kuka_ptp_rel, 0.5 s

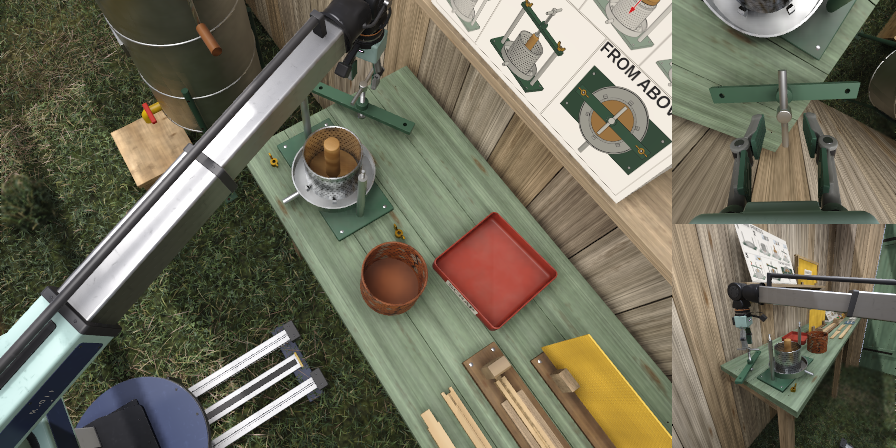R joints -20 97 276 289 0 -97 -11, 1008 339 149, 0 0 -100, -51 86 0, 44. Torso joints 583. Base. Camera 617 -218 1003, 17 32 -93, 86 -52 -2

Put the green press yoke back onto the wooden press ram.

PTP_REL {A1 0.00, A2 -2.00, A3 -1.8, A4 -1.9, A5 0.00, A6 2.00, A7 0.00}
